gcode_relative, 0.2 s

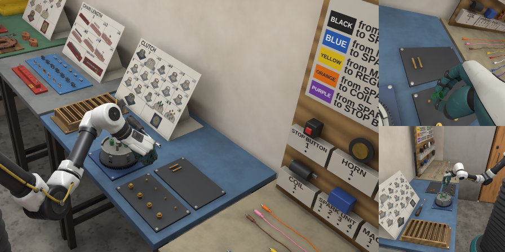R 462 -449 964, 14 2 -99, 19 -98 1, 8, tips 15 36 124, 24 59 125, 6 60 124, -10 42 56, -22 42 51. Base. Camera -544 -845 1852, 80 20 -57, 28 -96 7

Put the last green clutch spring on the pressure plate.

G91 G1 X22.1 Y39.1 Z10.0 A0.5 B-2.1 C-0.3 S0.0
